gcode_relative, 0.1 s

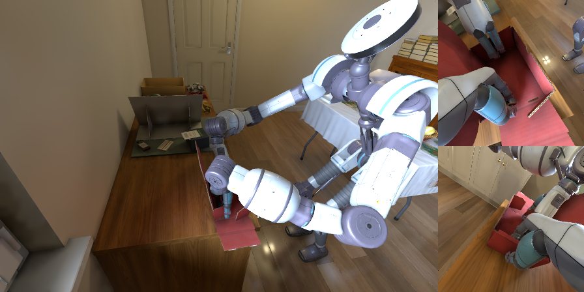R 712 14 33, 0 -2 -100, 6 100 -2, 10, tips 21 49 152, 29 79 152, 6 80 153. L 748 215 23, -9 40 -91, -4 91 40, 0, tips 23 -49 151, 29 -69 152, 6 -68 151. Base. Camera 926 737 726, -21 -80 -56, -97 23 4

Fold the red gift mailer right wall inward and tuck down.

T1 G91 G1 X0.0 Y0.0 Z0.0 A0.0 B0.0 C0.0 S0.0
T2 M100 (thumb) 0.0 2.3 0.1
T2 M100 (index) 0.0 -2.0 0.0
